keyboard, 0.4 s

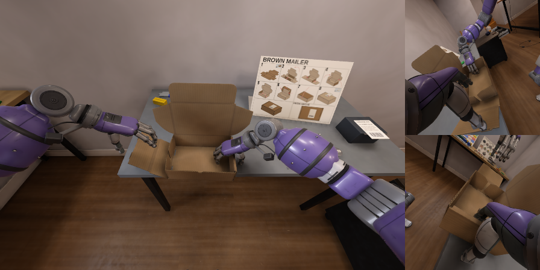R 111 530 315, 3 100 1, -99 3 13, 76, tips 14 1 124, 21 92 125, 4 92 125, -13 93 122. L -216 384 286, 10 99 2, -98 10 -19, 92, tips 15 5 125, 21 -101 125, 4 -103 125, -13 -103 121. Base. Head 0 49. Camera 1369, 0 75 66, 100 0 0

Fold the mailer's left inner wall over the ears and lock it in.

R> z3 L> a30 f12 w26 e1 l1 x38 thumb 1 -15 0 index 0 16 0 middle 0 16 0 ring 0 17 0
